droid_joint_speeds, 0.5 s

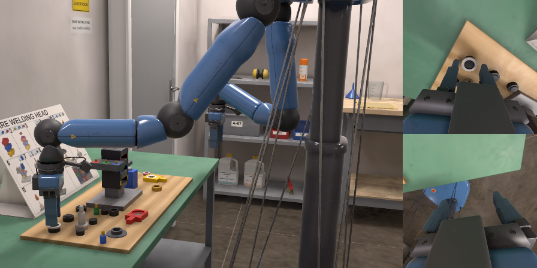R joints 27 -17 129 0 -112 -27, 292 -324 970, 0 0 -100, 0 -100 0, 94. L joints 24 29 61 0 -91 -2, 562 434 912, 0 0 -100, 39 -92 0, 45. Torso joints 801. Base. Camera -88 1485 1395, 23 -95 -21, -97 -24 3

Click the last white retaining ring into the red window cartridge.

[0.00, 0.00, 0.00, 0.00, 0.00, 0.00, 0.00, 0.00, 0.00, -0.08, 0.00, 0.08, 0.00, 0.52, 0.000, 0.000, 0.000, 0.000]
